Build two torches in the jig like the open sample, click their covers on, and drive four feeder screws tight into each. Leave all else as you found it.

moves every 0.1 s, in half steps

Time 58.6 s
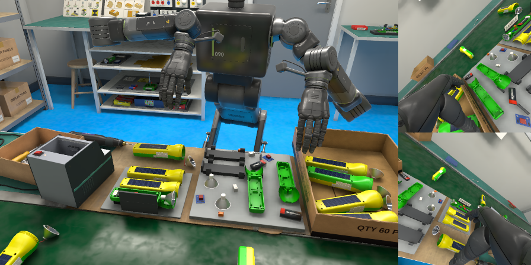C530 R486585457500600500470500405096t515488623i521606624m504606625r487607622l472604602e419546506 L573602429500600500530500596096t515512623i521394624m504394625r487393622l472396602e632602486

R498498502 L498498502
B499499506
B496495521
B492490540
B490487553
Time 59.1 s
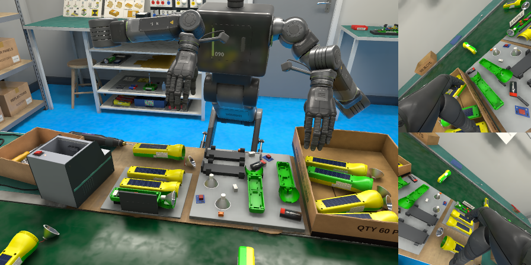C530 R493585456500600501478500402096t515488623i521606624m504606625r487607622l472604602e420546502 L580603435500600500522500598096t515512623i521394624m504394625r487393622l472396602e635602493

B489487557
B490488551
B493491538
B497496518
R500500498
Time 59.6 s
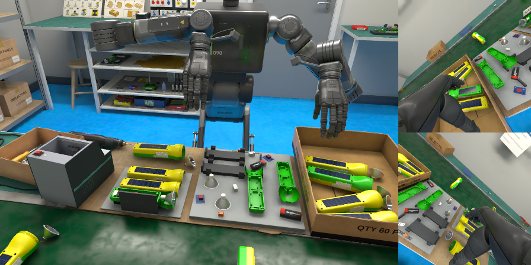C530 R502585457500600500491500400096t515488623i521606624m504606625r487607622l472604602e426546490 L592602448500600500509500600096t515512623i521394624m504394625r487393622l472396602e639602515

hold
hold
hold
hold
hold
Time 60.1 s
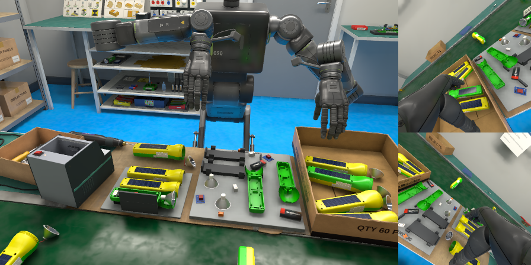C530 R503585456500600500491500400096t515488623i521606624m504606625r487607622l472604602e426546490 L592602447500600500509500600096t515512623i521394624m504394625r487393622l472396602e639602515

hold
E499500
E483496
E455489
E424481
E405476
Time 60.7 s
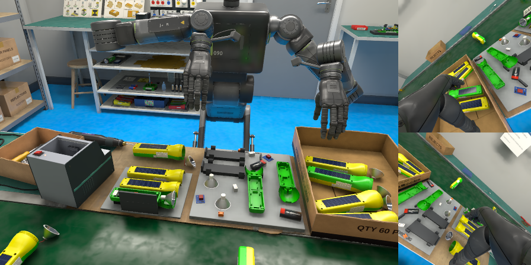C530 R503585456500600500491500400096t515488623i521606624m504606625r487607622l472604602e426546490 L592602447500600500509500600096t515512623i521394624m504394625r487393622l472396602e639602515

E406476
E429482
hold
hold
hold
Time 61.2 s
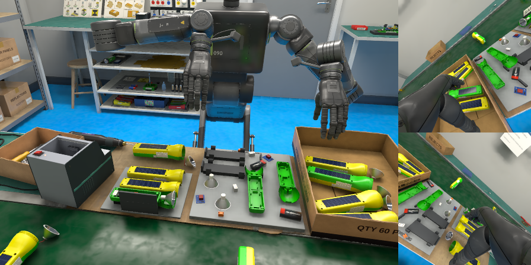C530 R503585456500600500491500400096t515488623i521606624m504606625r487607622l472604602e426546490 L592602447500600500509500600096t515512623i521394624m504394625r487393622l472396602e639602515

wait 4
Lm500502500
Li498500500m500519499r500511501l500502501
Li496500500m500544485r500542494l502524507
Li495500500m501555462r502563467l506554496
Lm502540457r503550448l507560468
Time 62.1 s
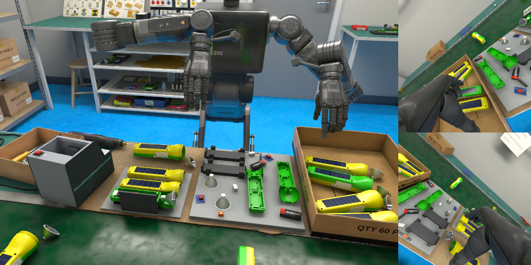C530 R503585456500600500491500400096t515488623i521606624m504606625r487607622l472604602e426546490 L592602447500600500509500600080t515512623i517394624m504440608r488439613l474424609e639602515

Li498500500m502517470l505537455
Ll501510465
Lm500501494l500500486
Li500501500m500500495r500499495l500499494
L489500501499504498500t500494501i500506501
